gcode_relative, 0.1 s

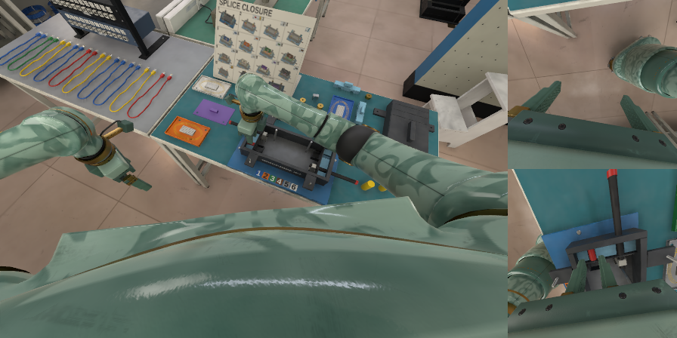R 463 -37 89, 1 0 -100, 87 -49 1, 23. L 331 326 145, 0 -1 -100, -76 -65 1, 110. Base. Camera 104 -6 614, 40 -4 -92, -10 -99 0

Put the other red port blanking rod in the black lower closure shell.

T1 G91 G1 X-0.6 Y-14.4 Z12.5 A0.0 B-0.1 C1.1 S23.4
